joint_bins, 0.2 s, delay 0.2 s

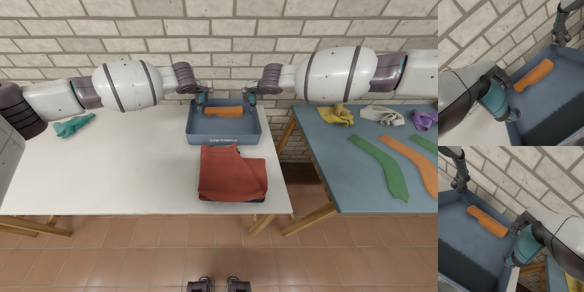R joints 113 43 -114 99 47 -47 72, 814 -151 987, 10 1 -99, 99 13 10, 65, tips 21 15 153, 30 101 154, 6 101 154. L joints 97 39 -92 97 43 -59 62, 819 83 987, 10 -1 -100, -98 16 -10, 66, tips 21 -15 153, 30 -101 155, 6 -102 155. Torso joints 517. Base. Head 0 52. Camera 163 0 1483, 62 0 -79, 0 -100 0

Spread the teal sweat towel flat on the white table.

130 131 128 132 136 125 123 140 128 128 128 128 128 128 128 128 128 130 131 129 132 135 123 125 143 128 128 128 128 128 128 128 128 128 128 128 128 128 128 128
